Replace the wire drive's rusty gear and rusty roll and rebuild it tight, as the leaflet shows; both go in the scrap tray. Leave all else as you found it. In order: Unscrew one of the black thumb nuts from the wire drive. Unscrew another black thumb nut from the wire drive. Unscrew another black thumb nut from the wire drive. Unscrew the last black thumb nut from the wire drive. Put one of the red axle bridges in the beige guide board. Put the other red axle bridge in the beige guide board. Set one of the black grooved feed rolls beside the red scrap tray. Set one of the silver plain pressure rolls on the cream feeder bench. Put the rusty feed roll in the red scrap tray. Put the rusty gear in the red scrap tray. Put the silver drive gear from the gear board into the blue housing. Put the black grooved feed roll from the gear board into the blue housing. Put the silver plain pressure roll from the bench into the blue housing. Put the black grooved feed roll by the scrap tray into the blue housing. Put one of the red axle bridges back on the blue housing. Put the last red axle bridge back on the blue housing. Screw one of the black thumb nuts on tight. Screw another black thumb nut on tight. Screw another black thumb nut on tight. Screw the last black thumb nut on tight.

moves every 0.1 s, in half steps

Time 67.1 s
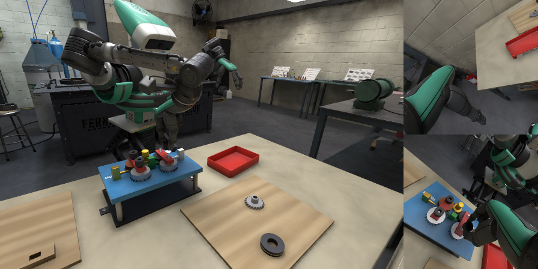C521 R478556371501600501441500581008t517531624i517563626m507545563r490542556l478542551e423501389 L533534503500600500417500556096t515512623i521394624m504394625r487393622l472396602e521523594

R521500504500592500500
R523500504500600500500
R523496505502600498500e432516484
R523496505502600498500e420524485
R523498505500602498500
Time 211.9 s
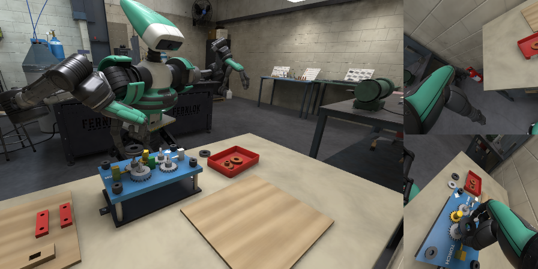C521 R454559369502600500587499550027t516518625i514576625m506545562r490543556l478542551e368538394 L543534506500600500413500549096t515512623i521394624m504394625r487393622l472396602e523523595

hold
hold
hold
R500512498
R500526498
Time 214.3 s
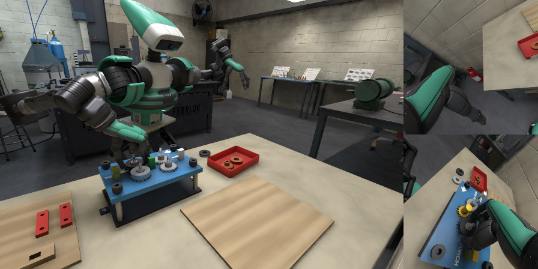C521 R454570369501600501587499550031t515516625i514579626m506545562r490543556l478542551e366540396 L543534505500600500413500549096t515512623i521394624m504394625r487393622l472396602e523523595

R500478500t500494500i500505500m500499502r500499501l500499501
R500462500i500504500m500499506r500499502
R500452502t500497500m500500507r500498506l501498505
R500452502i501500500m500500506r500499504l501499504
R500470500m500500506r500499506l501499506
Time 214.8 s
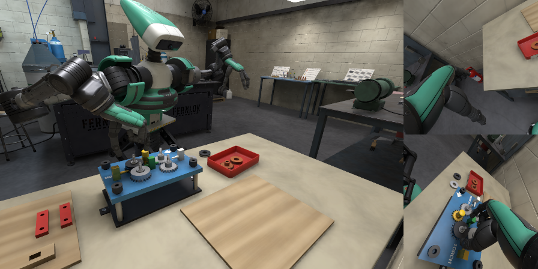C521 R454560369501600500587499550037t515511625i515582626m506544570r490541561l479540555e367538394 L543534505500600500413500549096t515512623i521394624m504394625r487393622l472396602e523523595

Rr500499505
R500498500l500499504
Rm500500501
Rr500500501l500500501 B499500499
B491500494
B478501485
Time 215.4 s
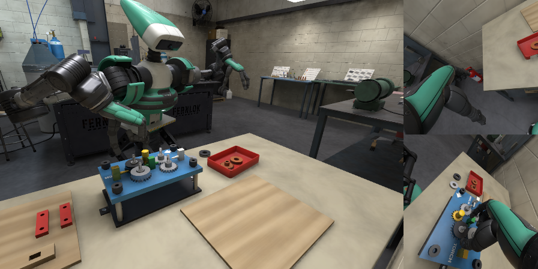C521 R452559369500600501587499549037t515511625i515582626m506544574r490540566l478539560e366538395 L543535505499600500413499550096t515512623i521394624m504394625r487393622l472396602e523523595

B468502478
B470502479
B482501488
hold
hold
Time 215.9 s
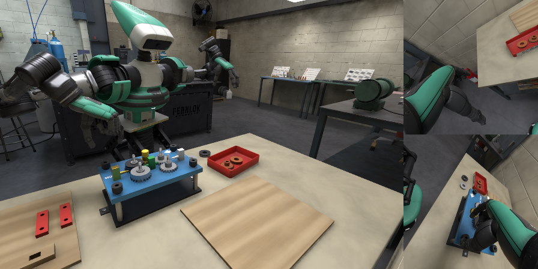C521 R434558376502600500589498545037t515511625i515582626m506544574r490540566l478539560e351538405 L531533507501600499416501554096t515512623i521394624m504394625r487393622l472396602e518523596

hold
hold
hold
hold
hold
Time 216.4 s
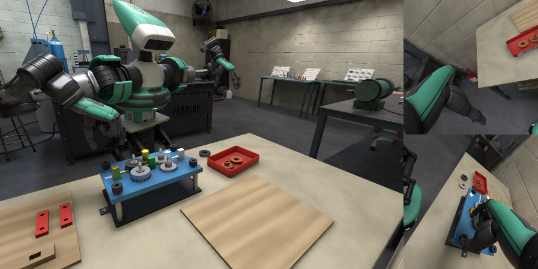C521 R434559375501600500589499545037t515511625i515582626m506544574r490540566l478539560e351538405 L532534506500600500416500554096t515512623i521394624m504394625r487393622l472396602e518523596

hold
hold
hold
R516498516500504500500
R540498534500508500500
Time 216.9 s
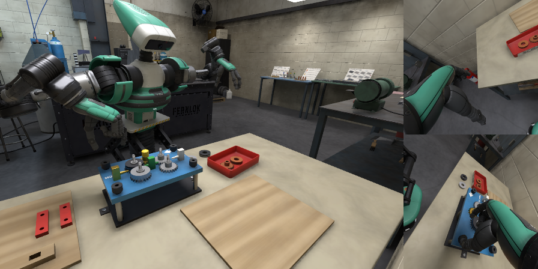C521 R435559375501600501590499544037t515511625i515582626m506544574r490540566l478539560e351538405 L532534506500600500416500554096t515512623i521394624m504394625r487393622l472396602e518523596

R564498553500514500500
R578496566500518500500
R582494571500518500500
R585496573500518498500e531478470
R587496573500518498500e542474463
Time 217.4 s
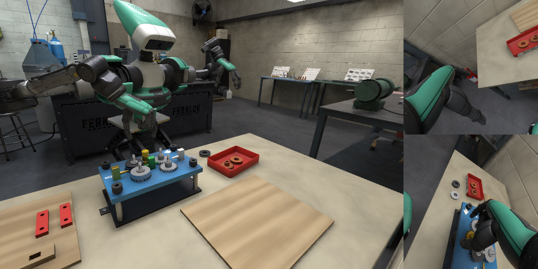C521 R456558392500600500595500530037t515511625i515582626m506544574r490540566l478539560e356532399 L532534506500600500416500554096t515512623i521394624m504394625r487393622l472396602e518523596

R587496573500520498500e552466460
R587500573500520498500
R585504573500520498500
R580522567500518498500
R573546562500518498500
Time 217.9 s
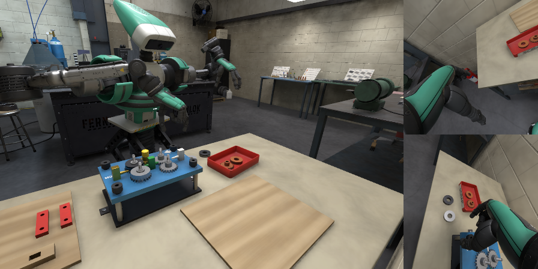C521 R479560411499600500599501513037t515511625i515582626m506544574r490540566l478539560e374521388 L532534506500600500416500554096t515512623i521394624m504394625r487393622l472396602e518523596

R560572550500520498500
R547588539500520498500
R531592527500516498500
R520586516500510498500
R509564507500506498500
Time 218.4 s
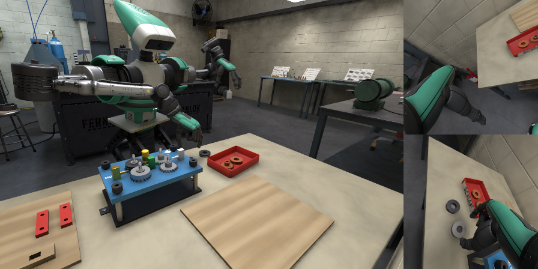C521 R490581420499600500600501499037t515511625i515582626m506544574r490540566l478539560e391520383 L533534506500600500416500554096t515512623i521394624m504394625r487393622l472396602e518523596

R502542502e510506497
R498520500e504498500
R500506500500500498500
hold
hold
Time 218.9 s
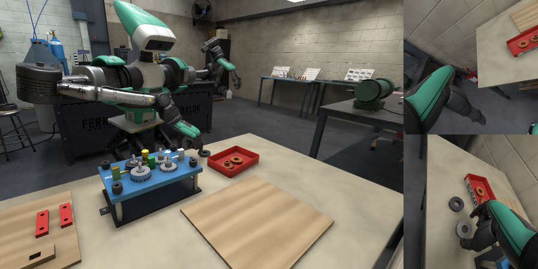C521 R491587421500600500600500498037t515511625i515582626m506544574r490540566l478539560e392520383 L532534506500600500416500554096t515512623i521394624m504394625r487393622l472396602e518523596

hold
hold
R500500498
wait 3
R498516498
R498530496
